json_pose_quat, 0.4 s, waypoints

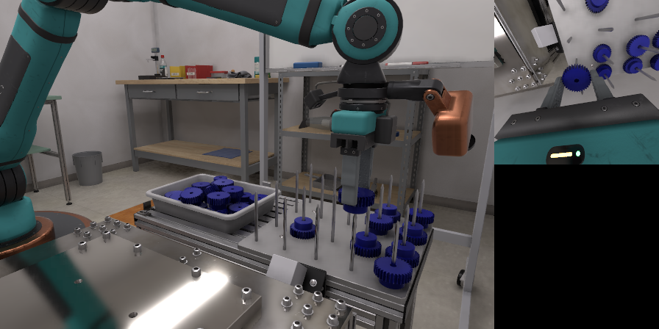R 982 -113 135, 0 0 -100, 33 94 0, 50. Camera 960 -615 300, -27 93 -25, 96 28 -1
{"arm": {"position": [0.982, -0.113, 0.135], "rotation": [0.001, -0.169, -0.986, 0.000], "gripper": 0.050}}

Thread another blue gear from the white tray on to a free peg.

{"arm": {"position": [0.982, -0.113, 0.085], "rotation": [-0.001, -0.171, -0.985, 0.001], "gripper": 0.040}}
